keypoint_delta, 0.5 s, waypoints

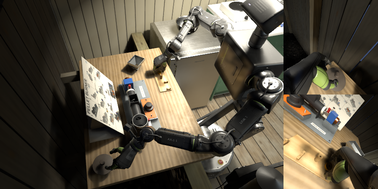R 120 942 994, 1 100 0, -97 1 -24, 26, tips 15 18 124, 15 75 125, 7 43 75, -10 41 66, -21 40 59. L -151 860 325, -75 65 16, 20 -1 98, 35, tips 15 -12 124, 15 -81 125, 6 -44 74, -10 -40 66, -21 -39 60. Base. Camera 970, 0 77 64, 100 0 0

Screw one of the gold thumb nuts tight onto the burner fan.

R500502500491500498509500502t500507500i500495500m500500500r500500500l500500500 L500500500500500495501500504t500500500i500500500m500500500r500500500l500500500 B500500500
